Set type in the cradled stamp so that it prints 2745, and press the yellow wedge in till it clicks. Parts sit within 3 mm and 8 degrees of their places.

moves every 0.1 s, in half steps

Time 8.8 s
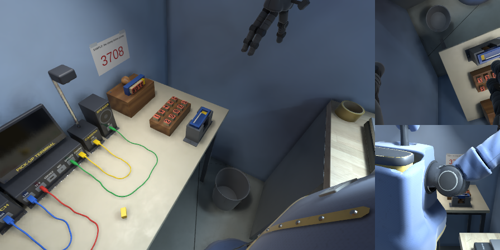C547 R571571424500600500418500442153t500408677i515590678m485590678e674467388

R500498497
B499503504
B496509514
B493518527
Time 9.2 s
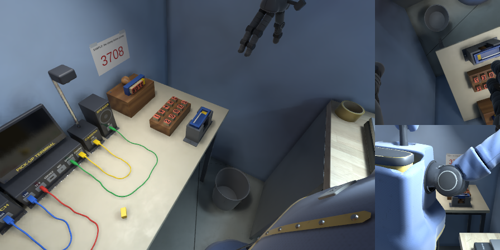C547 R565571422499600500420499440153t500408677i515590678m485590678e671467388

B489528539
R492494491 B485536551
B482542561
B480546568
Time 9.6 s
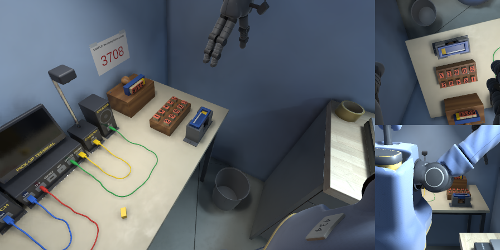C547 R528571400500600500431500428153t500408677i515590678m485590678e641466385

R504498499 B479549573
B478551576
B477551575
B478550572
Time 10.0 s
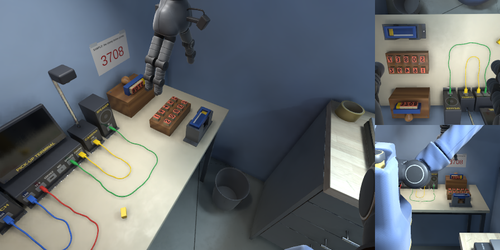C547 R485571364500600500448500414153t500408677i515590678m485590678e599467374

B481546567
B483540559
B486533548
B490525536
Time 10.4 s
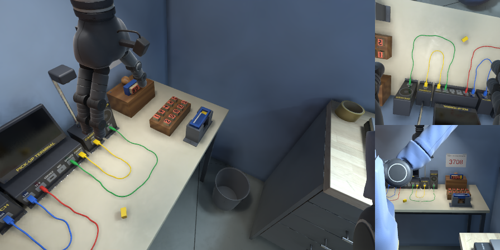C547 R459571331500600500463500407153t500408677i515590678m485590678e568467359

B494516523
B497507510
hold
hold
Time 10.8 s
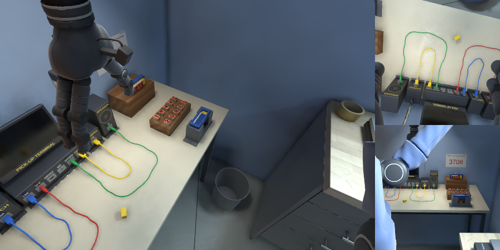C547 R455571325500600500466500406153t500408677i515590678m485590678e561467354

hold
hold
R503496500500496500500t500504500i500496500m500496500
R509498513500490500500t500512500i500488500m500488500
